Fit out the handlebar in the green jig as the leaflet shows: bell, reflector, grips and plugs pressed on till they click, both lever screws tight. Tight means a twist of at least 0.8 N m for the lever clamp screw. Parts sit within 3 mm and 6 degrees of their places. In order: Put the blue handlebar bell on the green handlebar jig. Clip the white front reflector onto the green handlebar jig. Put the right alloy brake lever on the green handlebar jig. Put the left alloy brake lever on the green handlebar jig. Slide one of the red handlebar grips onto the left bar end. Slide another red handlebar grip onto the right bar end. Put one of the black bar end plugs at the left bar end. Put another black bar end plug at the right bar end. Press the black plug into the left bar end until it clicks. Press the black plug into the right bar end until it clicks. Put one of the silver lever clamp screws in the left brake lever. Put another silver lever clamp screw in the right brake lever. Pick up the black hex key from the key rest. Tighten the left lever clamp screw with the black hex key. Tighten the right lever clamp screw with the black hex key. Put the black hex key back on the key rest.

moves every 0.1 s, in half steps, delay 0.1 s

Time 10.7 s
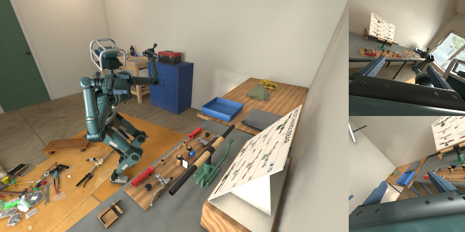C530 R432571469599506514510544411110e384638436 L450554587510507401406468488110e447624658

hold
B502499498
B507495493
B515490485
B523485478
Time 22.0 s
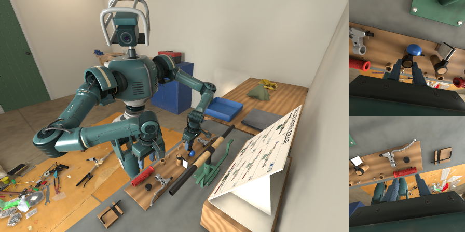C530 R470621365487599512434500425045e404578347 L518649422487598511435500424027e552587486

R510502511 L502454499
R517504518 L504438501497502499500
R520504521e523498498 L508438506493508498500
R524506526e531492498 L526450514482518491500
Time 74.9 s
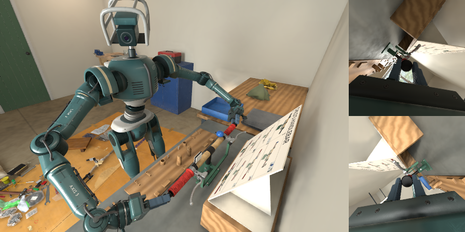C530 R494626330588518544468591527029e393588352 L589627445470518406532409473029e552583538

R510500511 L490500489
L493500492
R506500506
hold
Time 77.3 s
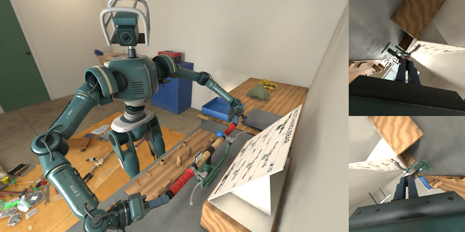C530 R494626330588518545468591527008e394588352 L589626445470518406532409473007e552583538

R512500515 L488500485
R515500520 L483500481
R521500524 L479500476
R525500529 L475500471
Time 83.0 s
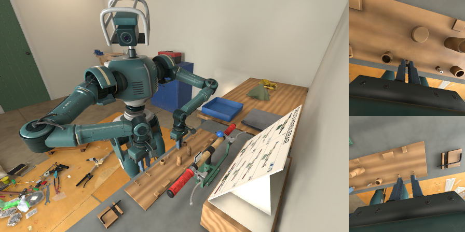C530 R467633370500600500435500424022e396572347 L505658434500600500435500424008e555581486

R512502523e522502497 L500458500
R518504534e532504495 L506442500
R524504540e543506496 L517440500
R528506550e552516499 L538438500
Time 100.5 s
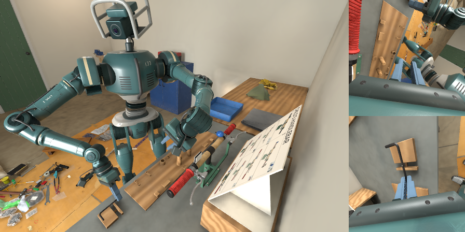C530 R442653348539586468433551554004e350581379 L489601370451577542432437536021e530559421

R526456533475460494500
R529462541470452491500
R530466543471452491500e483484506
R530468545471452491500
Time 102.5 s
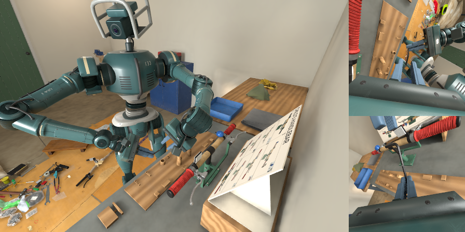C530 R476623379586550511487541410004e360566368 L489601370451577542432437536021e530559421

hold
L491514510
L481528519502500499500
L478534522
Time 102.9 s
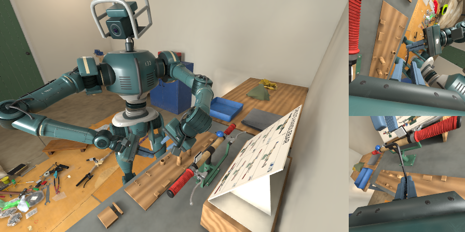C530 R476622379586549511488542410004e360565368 L489602371451577541432437536021e530559422

L479532520
L481532519
L481530517
L482528515
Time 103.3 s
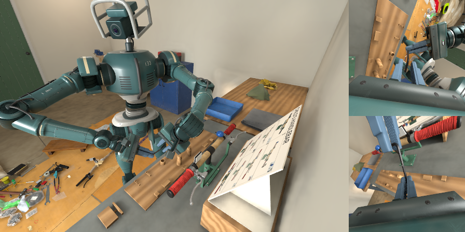C530 R476622379586549511488542410004e360565368 L484609375451577542431437536021e533564424

L484526514
hold
L497504503
hold
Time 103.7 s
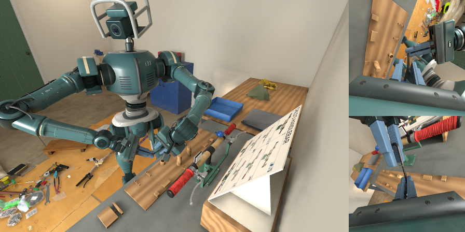C530 R476622379586549511488542410004e360565368 L481613378451577542431437536021e534567425

L500500500501500502479
hold
hold
hold
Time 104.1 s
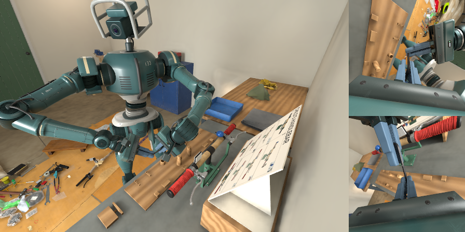C530 R476622379586549511488542410004e360565368 L481613378451576542432436536005e534567425

hold
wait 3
R500500500500498500513
hold
hold
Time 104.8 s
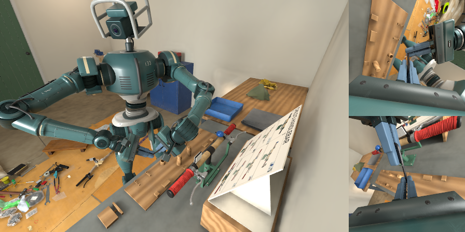C530 R476622379586549511488542410009e360565367 L481613378451576542432436536004e534567425

hold
R492496501
R478488497
R466480495500502500500
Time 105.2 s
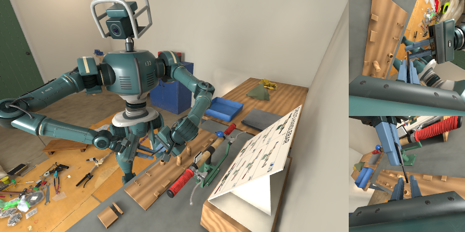C530 R476622379586549512488542410017e360563367 L481613378451576542432436536004e534567425

R460476495
R454474497500500500500 L503496503498496494500
R453474493 L511486509493488486500
R459476493 L522472520486476473500
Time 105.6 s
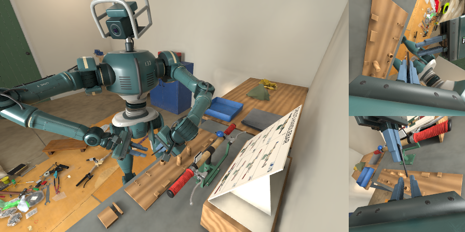C530 R467618378586549511488542410017e355552369 L481613378451577542431437535004e535567426

R469480496e491454511 L531460529483466462500
R478488499e485478512 L540448537479458450500
Re494498506 L549438542473450441500
L559436547475442441500
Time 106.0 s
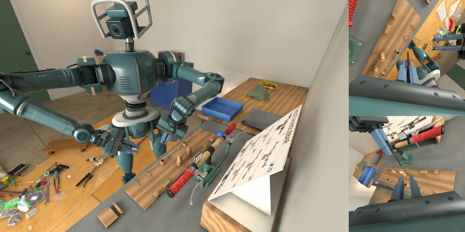C530 R460613377587549511488541410017e353541371 L488606384467592521410463523004e548557434

L572444549482434449500
L586462547490424465500
L596484539497420486500
L603498534501416497500
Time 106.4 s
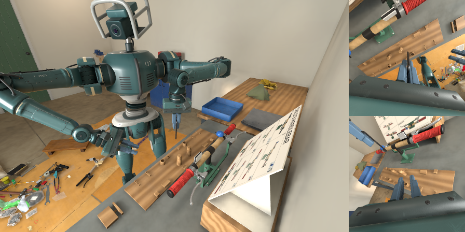C530 R460613377586549511488541410017e353541371 L502594394498600500402498480004e557542446

L605500534502416499500
L602500532502418499500
L603500530502418499500e528500575
L603500528502418499500e523500572
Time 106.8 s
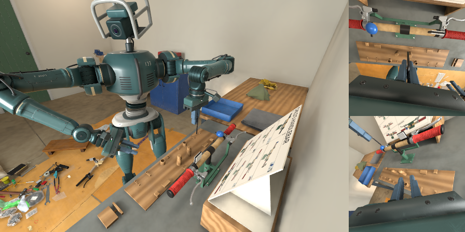C530 R460613377586549511488541410017e353541371 L524594401500600500431499427004e566543463

L603500528500420500500e517502568
L605500527500420500500
L605500527500420500500
L597504524501428497500
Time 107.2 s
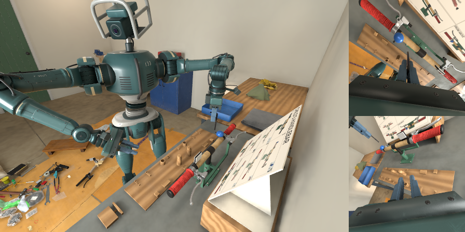C530 R460613377586549511488541410017e353541371 L546594407499600500484500401004e570543478

L584510522501438497500
L560524515500454500500
L531546510500476500500
L508558506499492498500
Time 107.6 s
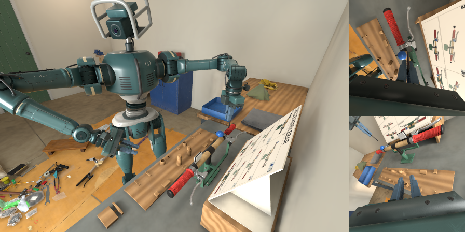C530 R460613377586549511488541410017e353541371 L563596411499600500529500404004e571545486

L499554503
L498536501500500500500
L498516501
hold
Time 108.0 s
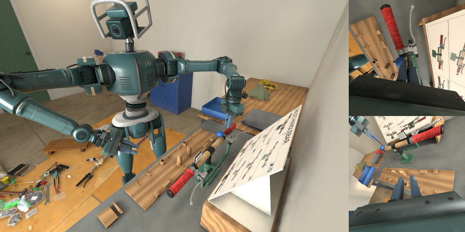C530 R460613377586549511488541410017e353541371 L564607412500600500533500406004e572549487

hold
hold
L500500500
L500504500
L501508502500498500500
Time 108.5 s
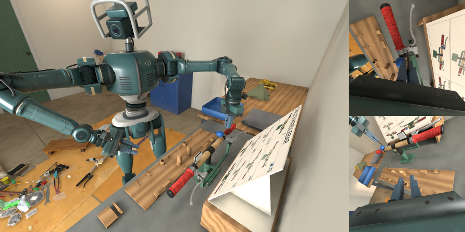C530 R460613377586549511488541410017e353541371 L564607412500600500533500406004e572549486

L501510502
L500510500
L500510500
L500510500
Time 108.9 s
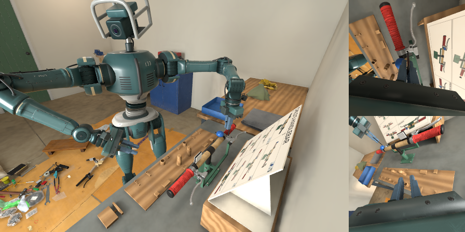C530 R460613377586549511488541410017e353541371 L564609412500600500534500406004e572549487

L500500500
hold
hold
hold
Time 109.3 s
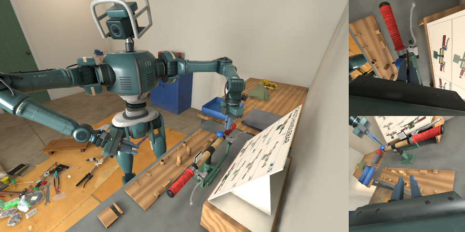C530 R460613377586549511488541410017e353541371 L564609412500600500534500406004e572550486

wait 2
L501498502
L501496504499500498500
L502496506
hold
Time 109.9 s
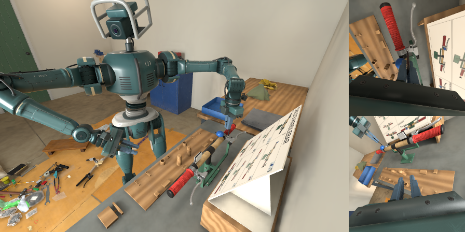C530 R460613377586549511488541410017e353541371 L564609412500600500534500406004e572549487

L501504502
L501510502
L501512502500506500500
L499508503500518500500
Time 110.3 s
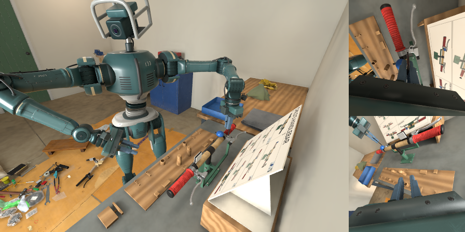C530 R460613377586549511488541410017e353541371 L564610413501600500534500406004e572550488

L498504507502554499500
L500504513502590499500
L501504515503608501500
L505504515503612501500
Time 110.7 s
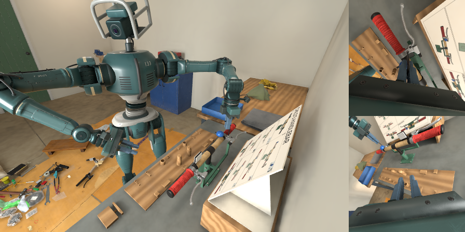C530 R460613377586549511488541410017e353541371 L564610414501600500498500400004e572550489

L506504513502612499500e499496515
L508504512502612499500
L511504509502612499500
L513504508503608501500
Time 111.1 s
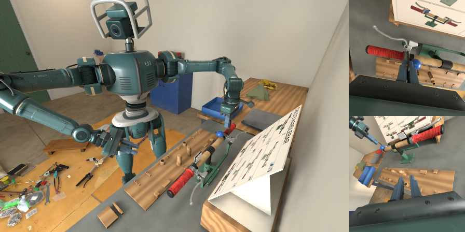C530 R460613377586549511488541410017e353541371 L565610417501600500427500432004e572550492

L512504504500580500500
L507504502500554500500
L506504500502542499500
L504504501502538499500
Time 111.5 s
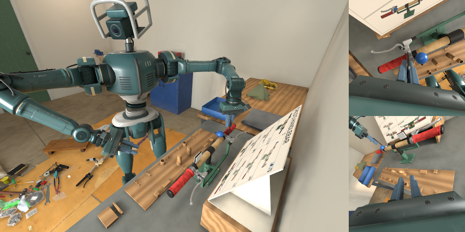C530 R460613377586549511488541410017e353541371 L567610418500600499401500485004e572551493

L504504501500538500500
L506504500500542500500
L509504497502566499500e499492496
L511504496502590499500
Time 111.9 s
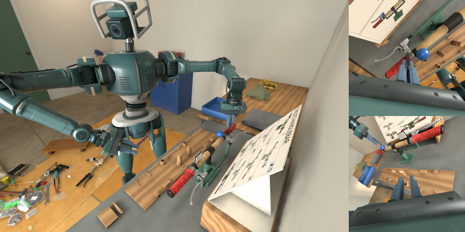C530 R460613377586549511488541410017e353541371 L568610418501600499401501514004e572551493

L509504495502580499500
L505504496501554502500
L503504497500540500500
L503504497500538500500
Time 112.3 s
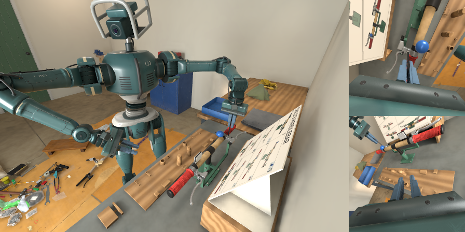C530 R460613377586549511488541410017e353541371 L570610417500600500421501562004e572550492

L503504497502538499500
L503504497503536501500
L502504495500536500500
L502504495500538500500
